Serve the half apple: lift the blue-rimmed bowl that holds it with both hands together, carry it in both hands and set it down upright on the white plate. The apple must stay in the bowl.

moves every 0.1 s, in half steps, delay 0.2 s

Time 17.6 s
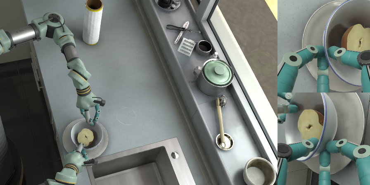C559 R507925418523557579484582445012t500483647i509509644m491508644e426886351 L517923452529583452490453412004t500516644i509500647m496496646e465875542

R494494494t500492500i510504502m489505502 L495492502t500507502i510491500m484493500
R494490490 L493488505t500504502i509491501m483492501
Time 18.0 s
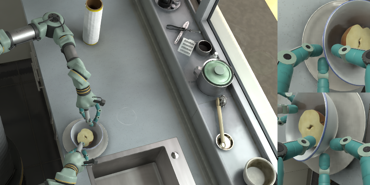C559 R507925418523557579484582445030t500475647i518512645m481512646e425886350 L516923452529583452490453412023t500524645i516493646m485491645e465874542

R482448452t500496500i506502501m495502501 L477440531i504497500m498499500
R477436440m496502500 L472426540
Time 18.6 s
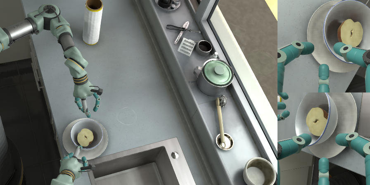C559 R503913406523557579484582445044t500470647i526514647m474515646e421879339 L512909460530583452490453412036t500526647i523487646m477487646e459867550

R492478482 L492476511
hold
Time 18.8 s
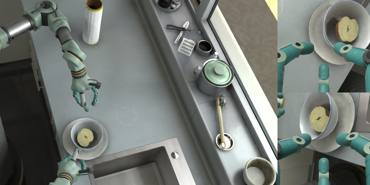C559 R502908402523557579484582445044t500470647i526515647m474515646e420877337 L510904463530583452490453412036t500526647i523487646m477487646e457865552

hold
hold
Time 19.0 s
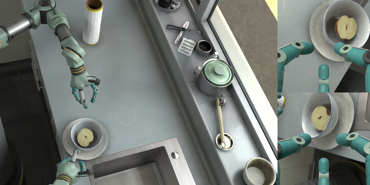C559 R502907401523557579484582445044t500470647i526515647m474515646e420877336 L509902464529583452490453412036t500526647i523487646m477487646e457864552

hold
hold
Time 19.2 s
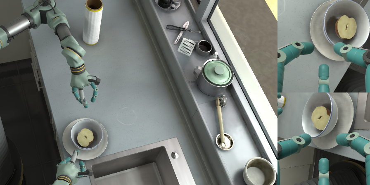C559 R502907401523557579484582445044t500470647i526515647m474515646e420877336 L509902464529583452490453412036t500526647i523487646m477487646e457864552

hold
L498498499
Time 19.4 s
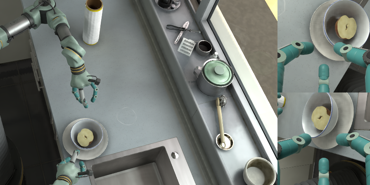C559 R502907401523557579484582445044t500470647i526515647m474515646e420877336 L509902464529583452490453412036t500526647i523487646m477487646e457864552

hold
hold
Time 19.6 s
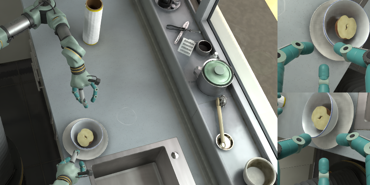C559 R502907401523557579484582445044t500470647i526515647m474515646e420877336 L509902464529583452490453412036t500526647i523487646m477487646e457864552

L496498498
hold
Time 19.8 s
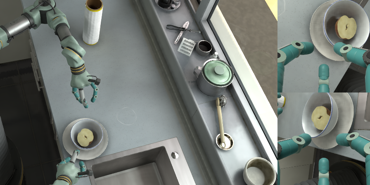C559 R502907401523557579484582445044t500470647i526515647m474515646e420877336 L509902464529583452490453412036t500526647i523487646m477487646e457864552

hold
hold
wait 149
done
